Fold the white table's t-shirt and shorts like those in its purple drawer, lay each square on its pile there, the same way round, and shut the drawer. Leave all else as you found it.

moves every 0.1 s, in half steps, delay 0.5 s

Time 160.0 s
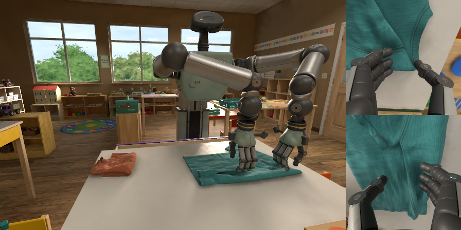C514 R567588403497599514518514403066t500458645i523541647m500541647r477541647e502488408 L619591405499600500598501518042t500531645i523471647m500471647r477471647e662483453

hold
hold
hold
hold
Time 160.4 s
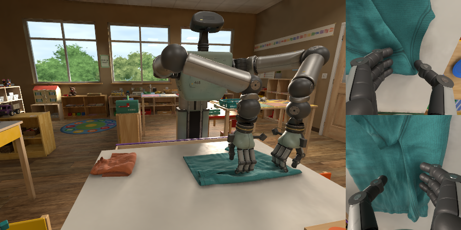C514 R567590403497599514518514403066t500458645i523541647m500541647r477541647e502489408 L619593406499600500598500518042t500531645i523471647m500471647r477471647e662484453

L498500502
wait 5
L498500502
hold
L498502502
hold
L498502502
hold
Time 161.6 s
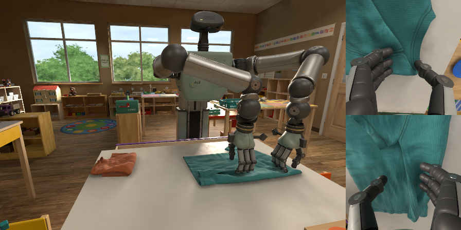C514 R567590403497599514518514403066t500458645i523541647m500541647r477541647e502489408 L619593406499600500598500518042t500531645i523471647m500471647r477471647e662484452

L498500502
L498500502
hold
L500500502
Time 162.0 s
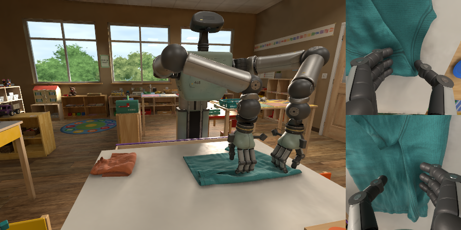C514 R567590403497599514518514403066t500458645i523541647m500541647r477541647e502489408 L618594406499600500598501518042t500531645i523471647m500471647r477471647e662484452

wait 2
R497504504500498500500 L498500502
R497508507500496500500 Lm500499500
R495510507500496500500
R493508507500496500500
R491508506500496500500 L498502502
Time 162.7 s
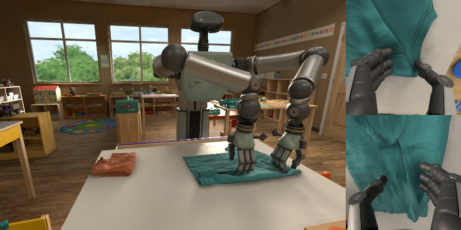C514 R567590403498599514518514403066t500458645i523541647m500541647r477541647e502489408 L618595406499600500598501518042t500531645i523471647m500471646r477471647e662485452

R489506506500496500500
R487504504 L498500502r500499500
R483502503500498500500 Li500499500m500499501
R479500502e486494497
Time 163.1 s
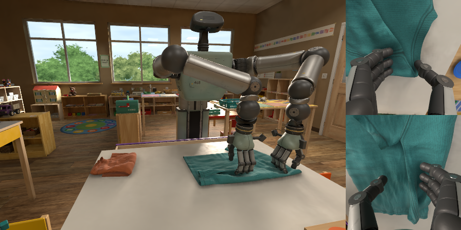C514 R566592405497599514521514403066t500458645i523541647m500541647r477541647e502490407 L618595406499600500598501518042t500531645i523471647m500471646r477471647e662485452

R478498500e484492497
R476498499
R476498499
R474498499
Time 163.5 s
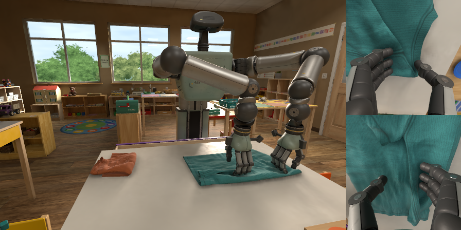C514 R564593405497599514523514404066t500458645i523541647m500541647r477541647e500491407 L618595406499600500598501518042t500531645i523471647m500471646r477471646e662485452

R474498497 Lm500498500r500499501
R474498497
R476498499
R474498497 Li500499500
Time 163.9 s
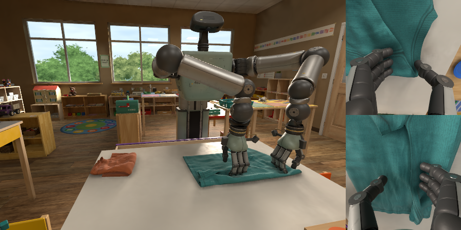C514 R560593405497599514523514404066t500458645i523541647m500541647r477541647e496490407 L618595406499600500598501518042t500531645i523471647m500471647r477471646e662485452

R474500497
R474500497 Lr500498500
R474498499
R474498499
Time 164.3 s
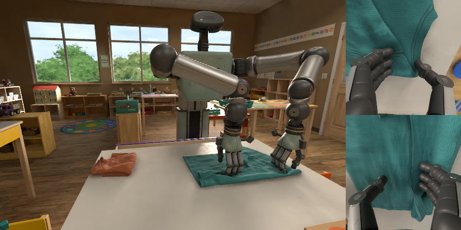C514 R554593404497599513523514404066t500458645i523541647m500541647r477541647e491489406 L618595406499600500598501518042t500531645i523471646m500471647r477471647e662485452

R474500497
R474500497e484494501
R476498498
R476498499
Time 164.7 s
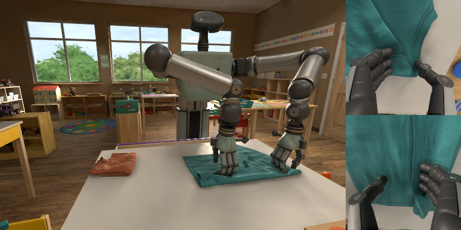C514 R548593403497599513523514404066t500458645i523541647m500541647r477541647e486489406 L618595405499600500598501518042t500531645i523471646m500471647r477471646e662485452

R474498499
R474498497 Lr500499501
R476500498
R478500500
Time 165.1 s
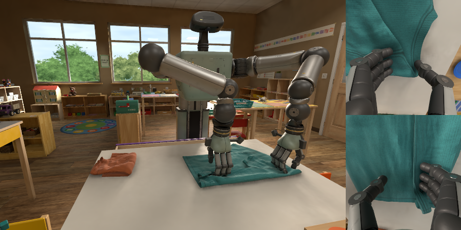C514 R544593402497599513523514404066t500458645i523541647m500541647r477541647e481488406 L618595405499600500598501518042t500531645i523471646m500471647r477471646e662485452

R478498500
R478498500
R480500500
R480500500
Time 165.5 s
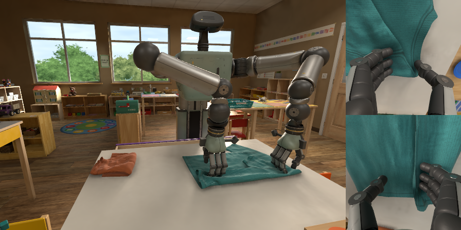C514 R538593402497599513523514404066t500458645i523541647m500541647r477541647e476488407 L618595405499600500598501518042t500531645i523471646m500471647r477471647e662485452

R482498501 Li500500501
R484498501
R484500501 Lm500499501
R489500502
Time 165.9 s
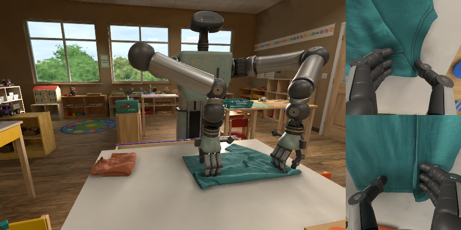C514 R534593401497599513523514404066t500458645i523541647m500541647r477541647e472488407 L618595405499600500598501518042t500531645i523471646m500471647r477471647e662485452

hold
Rr500501499 Lr500499500
Li500499500
Lm500500499
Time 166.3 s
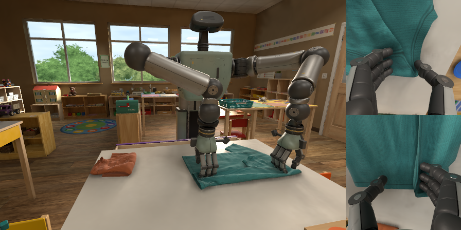C514 R530593401497599513523514404066t500458645i523541647m500541647r477541647e469487408 L618595405499600500598501518042t500531645i523471647m500471647r477471647e662485452

hold
hold
R498500500r500500501 Li500500499
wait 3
R502494502 Lm500500501
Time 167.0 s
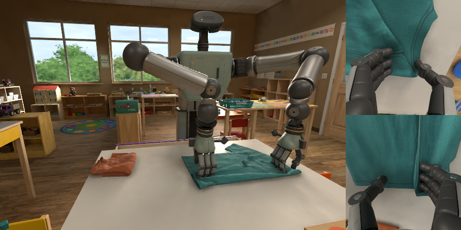C514 R530593401496599513523514404066t500458645i523541647m500541647r477542646e469487408 L618595405499600500598501518042t500531645i523471647m500471646r477471647e662485452

R506490503
R507490503r500499500e511490498 Lr500500499
R507490505 Li500499501r500500499
R506492509 Lr500500499
R504496513500500498500 L500502502i500500501r500500501
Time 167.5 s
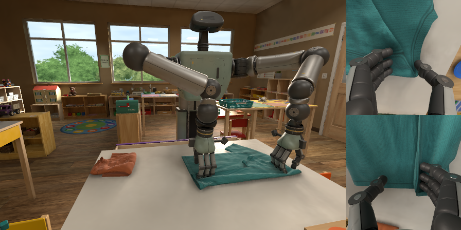C514 R530593401496599513523514404066t500458645i523541647m500541647r477542647e469487408 L618595405499600500598501518042t500531645i523471646m500471647r477471647e662485452

R501496514 Lr500500501
R499498518
R498498520500498500500
R499498518500494500500
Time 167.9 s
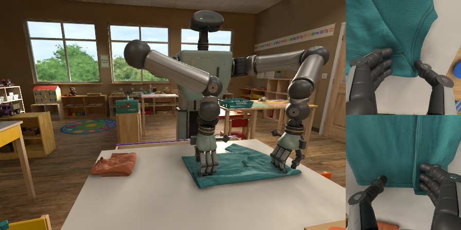C514 R531591402497599513523514404066t500458645i523541647m500541647r477541647e470486408 L618595405499600500598501518042t500531645i523471647m500471647r477471646e662484452

R497500518500492500500 L502500502m500499500
R494502519500494498500 Li500499500
R494504521498494498500 L500502502
R496502522496492497500
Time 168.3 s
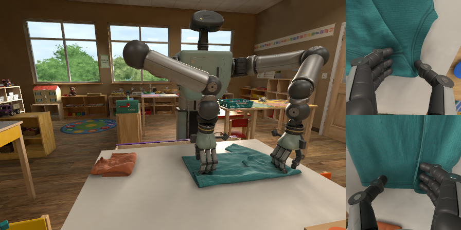C514 R531591405497599513524514404066t500458645i523541647m500541647r477541647e469486408 L618595405499600500598501518042t500531645i523471647m500471647r477471646e662484452

R496500520496490499500 Lr500501501
R497496518496490499500
R497486516494488497500
R497478516494488497500 L500500502i500500499
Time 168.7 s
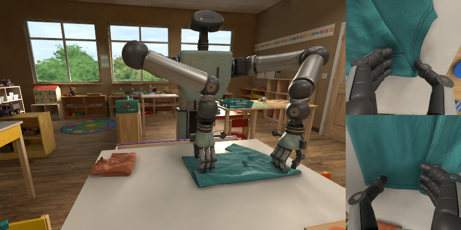C514 R531591409498599513529513405066t500458645i523541647m500541647r477541647e468486408 L618595405499600500598501518042t500531645i523471647m500471647r477471647e662484452

R496470511494486497500e491474506
R496466509494488497500
R499476508496492499500 L502500502
Li500500501r500500499
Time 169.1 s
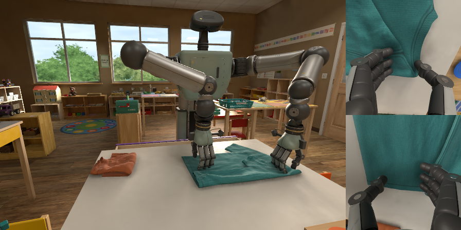C514 R530590413498600509537509407066t500458645i523541647m500541647r477541647e466485409 L618595405499600500598501518042t500531645i523471647m500471647r477471647e662484452

hold
hold
Lm500500499
R500498502500498500500t500501500i500498500m500498500r500498500 Lt500501500i500498500m500498499r500499500
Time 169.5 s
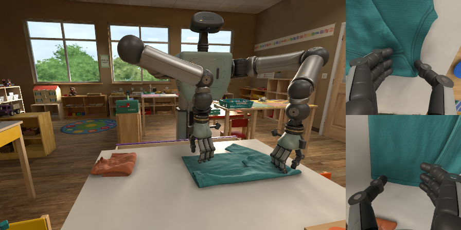C514 R530584415499600505545505411066t500458645i523541647m500541647r477541647e464481410 L618594405499600500598501518042t500531645i523471646m500471647r477471647e662485452

R502498500500486500500t500502499i500499500m500499500r500499500 L500496502500502498500t500505500i500494500m500494500r500495500
R504496501500472500500t500506499i500497500m500497500r500497500 L500490502500504498500i500493500m500494500r500494500
R504496503498466498500t500502500i500498500r500498500 L500486502498506500500i500494500r500494501
R504496503498464498500t500504500i500497500m500497500r500497500 L498484502498508500500i500498500m500499500r500497500
R504496503498464500500t500499500i500499500m500499500r500499500 L497486504500506500500r500500501
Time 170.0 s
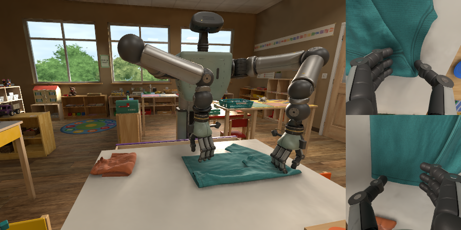C514 R530584415499600505545505411066t500458645i523541647m500541647r477541647e464481410 L618595405499600500598501518042t500531645i523471647m500471646r477471646e662485452

R504494503498464500500 L498486502500506500500i500501500r500501500
R504496503498466498500e510490500 L498486502500506500500
R504496503498466498500 L497486504500506498500i500501500
R504496503498464498500 L495486505500506498500
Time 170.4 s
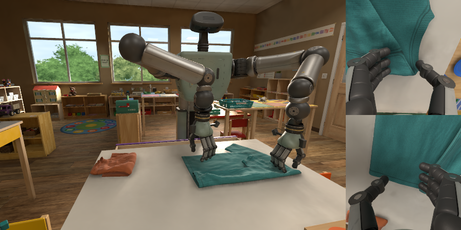C514 R531584415499600504562504422060t500461645i523538647m500539647r477538647e466480410 L618593405500600500599500515052t500535645i523465647m500465646r477465647e662484453

R504496503500464500500 L493488505500508500500
R506496501500466500500 L493488507500508500500
R506496501498466498500 L492488509500506500500
R506496503498466498500 L490488508500506500500
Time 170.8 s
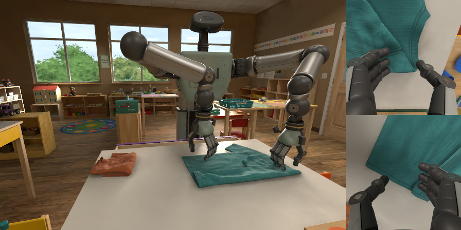C514 R532583415499600502583502444060t500460645i523538647m500538647r477538647e467477410 L618590406500600500600500509052t500536645i523465647m500466646r477465647e662481453

R503496505498464500500e510490500 L490488508500506500500
R506498503500464500500 L488490510500510500500
R507498503500464500500 L486490512500514500500
R506498503500464500500 L483490513500514500500
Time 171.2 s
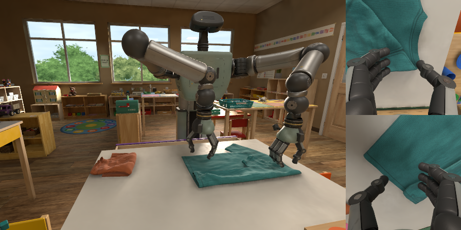C514 R533583415499600501594501465060t500460645i523538647m500538647r477538647e468476410 L617588407501600500600499505052t500536645i523466647m500466646r477466647e662480453

R506498503500466500500 L483492515500514500500
R506498503500466500500 L483492515500514500500
R507498503500464500500e512490500 L483492515500514500500
R507498503500464500500e514490501 L481492517500514500500
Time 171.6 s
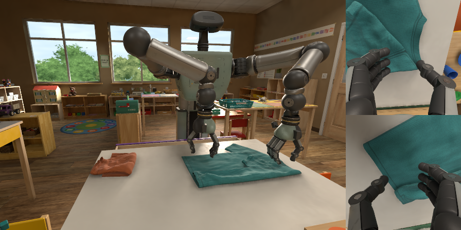C514 R534582415499600500600501491060t500460645i523538647m500538647r477538647e471475410 L615586409500600500600500498052t500536645i523466647m500466646r477466647e662479453

R507498503500464500500e510492500 L481494517500514500500
R507498503500464500500 L478494518500514500500e487488492
R507500503500464500500 L478494518500514500500e487490492
R506500503500466500500 L480494519500514500500
